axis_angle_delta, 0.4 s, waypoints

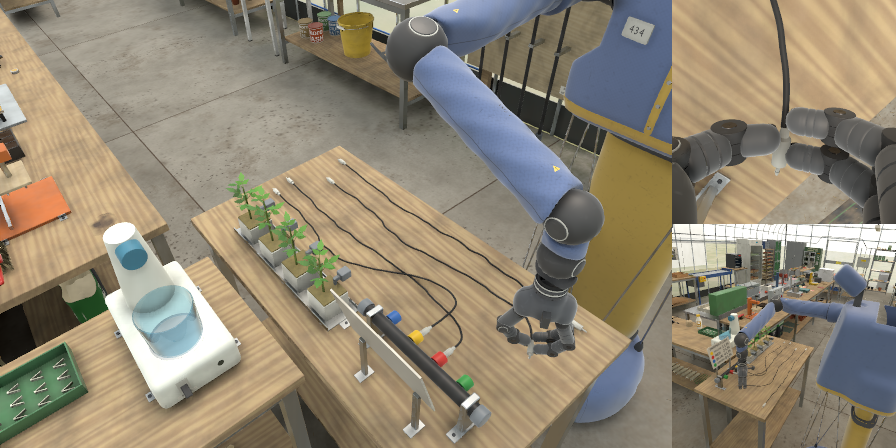R 663 175 945, 0 0 -100, -62 79 0, 3, tips 0 -14 158, 15 11 160, -15 12 161. Base. Camera 1276 453 1849, -38 -63 -67, -81 58 -8

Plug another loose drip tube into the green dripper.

position: 6.6 -2.4 -0.6; rotation: 0.00 -0.02 -1.00 27.9; gripper: 0.0; thumb: 0.0 0.6 -0.3; index: 0.0 -0.4 -0.2; middle: 0.0 -0.6 -0.4
base: 0.0 0.0 0.0
